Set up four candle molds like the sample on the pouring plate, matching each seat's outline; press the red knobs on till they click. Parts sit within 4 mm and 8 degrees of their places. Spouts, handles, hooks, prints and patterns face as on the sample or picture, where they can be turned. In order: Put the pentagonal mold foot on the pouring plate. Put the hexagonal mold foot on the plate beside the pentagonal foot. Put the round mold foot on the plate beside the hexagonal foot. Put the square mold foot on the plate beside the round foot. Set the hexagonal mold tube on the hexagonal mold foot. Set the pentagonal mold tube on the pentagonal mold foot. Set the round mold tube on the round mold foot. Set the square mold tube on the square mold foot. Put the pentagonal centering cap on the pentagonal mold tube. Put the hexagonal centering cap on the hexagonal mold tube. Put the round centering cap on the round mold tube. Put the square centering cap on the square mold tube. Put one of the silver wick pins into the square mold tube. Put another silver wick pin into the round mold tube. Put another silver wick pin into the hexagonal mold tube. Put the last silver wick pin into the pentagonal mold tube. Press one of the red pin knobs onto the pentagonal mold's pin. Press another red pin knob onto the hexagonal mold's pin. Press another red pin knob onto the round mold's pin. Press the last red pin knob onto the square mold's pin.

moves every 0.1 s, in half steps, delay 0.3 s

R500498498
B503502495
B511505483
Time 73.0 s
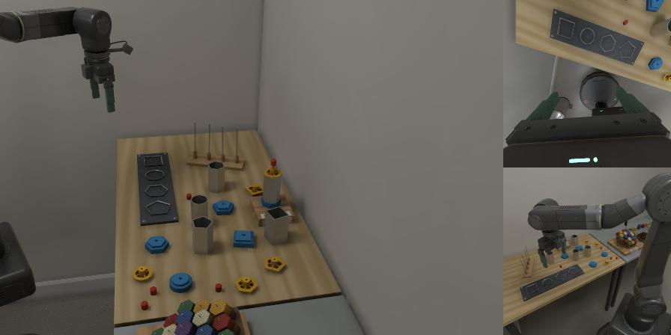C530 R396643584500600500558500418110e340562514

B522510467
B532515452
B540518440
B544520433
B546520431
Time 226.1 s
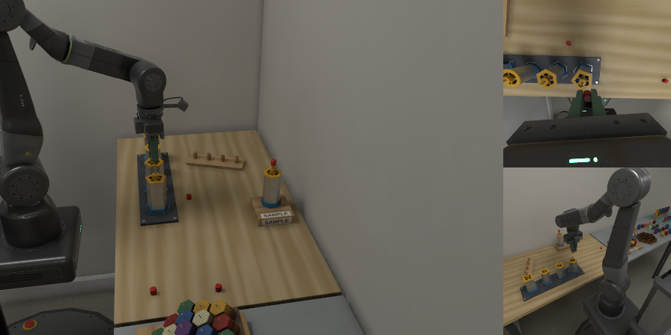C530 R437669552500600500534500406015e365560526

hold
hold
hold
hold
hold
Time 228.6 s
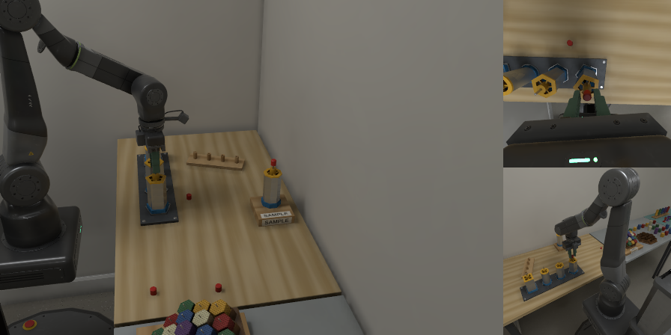C530 R437679553500600500534500406025e370561529

hold
R500494500500500500504
R500482500
R500470496
R501462486
R502464468
R505476442
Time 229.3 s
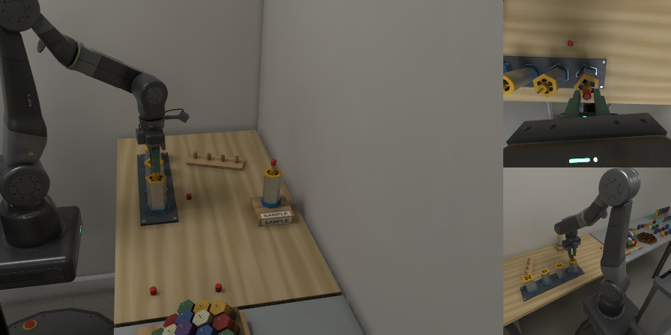C530 R438676554500600500534500406029e368561528

R509494420
R511512409
R514524403
R514532401
R512538401
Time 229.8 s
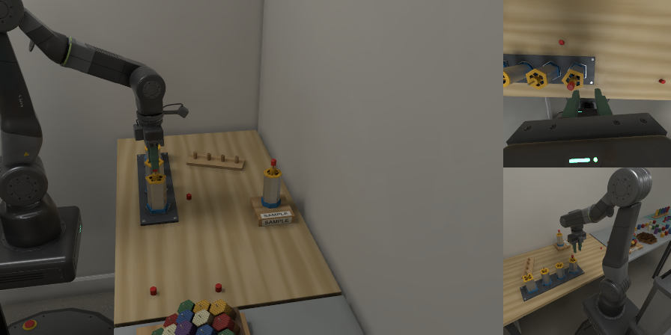C530 R439670540500600501534501406029e364560524

R512540403
R512540405
R512542405
R512544405
R512546405
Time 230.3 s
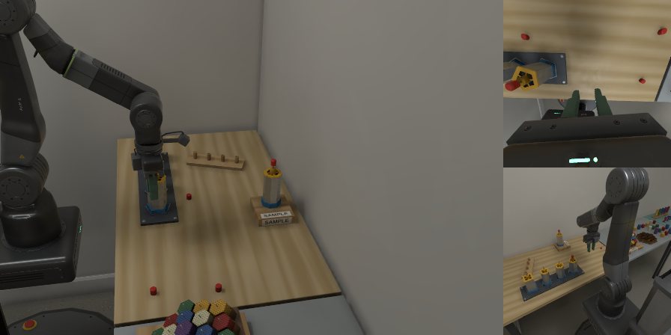C530 R443679514500600501534501406029e374561522

R512546405
R512548407
R511550411
R511550417
R508548428
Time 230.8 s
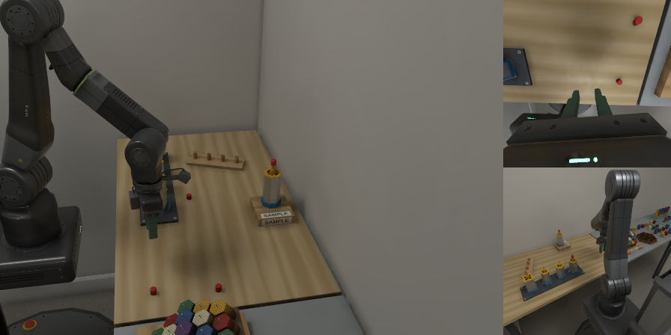C530 R446691488500600501534501406029e391565514

R505546448
R502540470
R501528486
R500516498
R498506502
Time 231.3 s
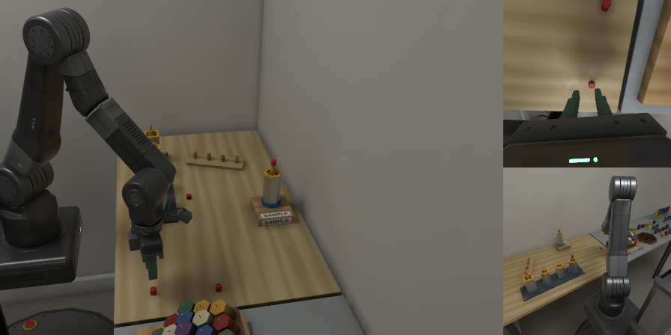C530 R448704470500600501534501406029e404572503

hold
hold
R500504502
R502518502
R502530502
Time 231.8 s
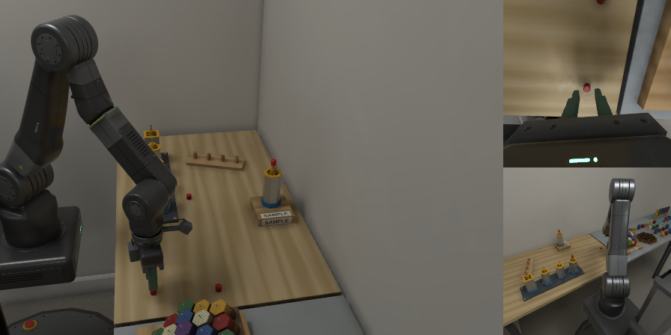C530 R448707469500600500534500406029e406573502

R500534502
R498528502500500500471
R498516502
R498506502
hold
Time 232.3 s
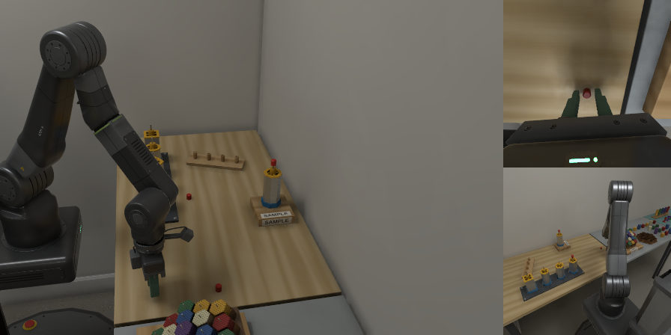C530 R449714469500600500534500406029e412577500

hold
hold
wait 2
R498494502
R498480502
R498458506
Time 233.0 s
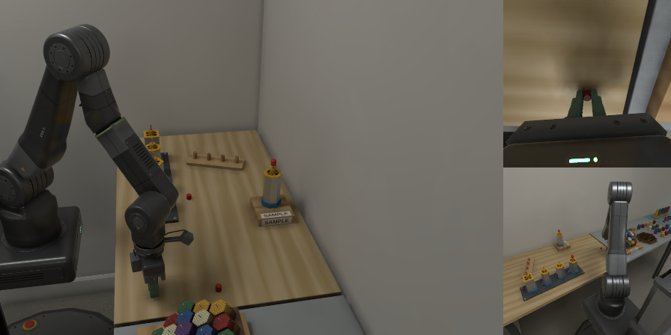C530 R449715469500600500534500406015e412577500

R497430512
R495410522
R494406538
R491410554
R490418568
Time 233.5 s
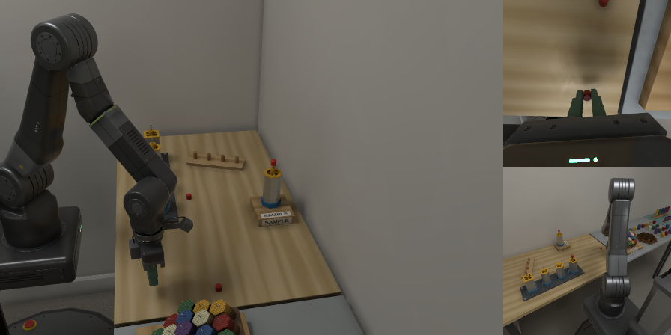C530 R449702471500600500534500406015e401571505

R485428577
R485438589
R484448597
R484458601
R484466603
